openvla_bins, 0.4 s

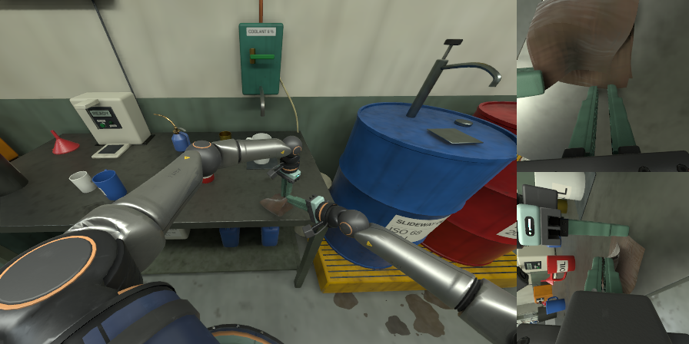R 116 99 619, -52 -13 85, 31 89 32, 2. L 111 94 704, 1 78 63, -67 -46 58, 12. Camera 1394, 0 -77 -64

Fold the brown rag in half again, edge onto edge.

132 138 138 128 128 128 12 128 128 128 128 128 128 38
